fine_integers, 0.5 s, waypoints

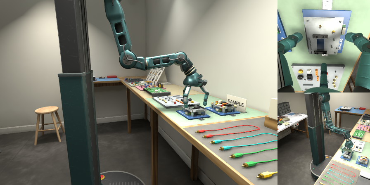R 483 -61 47, 0 -1 -100, -95 30 -1, 109, tips 0 -63 153, 55 31 152, -54 31 152. Base. Camera 154 -867 277, 5 98 -20, 100 -6 -2
48277,-6139,4688,18565,-25340,116,10895,0,-6312,15252,5453,3148,15229,-5390,3112,15242,0,0,0

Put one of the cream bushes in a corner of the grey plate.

46640,-2531,5830,18563,-25335,116,8216,0,-5065,15254,4089,2396,15229,-4093,2369,15241,1,0,-3
